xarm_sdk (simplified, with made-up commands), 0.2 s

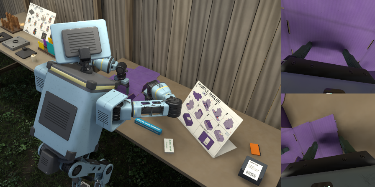R 530 -206 30, 24 17 -96, -6 -98 -19, 72. L 536 65 15, 1 0 -100, -2 -100 0, 103. Base. Camera -785 -965 1324, 66 42 -62, 57 -82 4
right.set_servo_cartesian([530.0, -206.2, 30.0, -168.8, -12.9, -5.8])
right.set_gripper_position(555)
left.set_servo_cartesian([536.3, 65.3, 15.0, -180.0, -0.8, -1.3])
left.set_gripper_position(796)
base.move(0.0, 0.0, 0.0)

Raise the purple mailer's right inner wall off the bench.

right.set_servo_cartesian([530.4, -196.5, 71.5, -156.8, -12.8, -8.8])
right.set_gripper_position(542)
left.set_servo_cartesian([534.9, 67.3, 0.8, -179.7, -0.5, -1.8])
left.set_gripper_position(804)
base.move(-0.1, 0.2, 0.0)
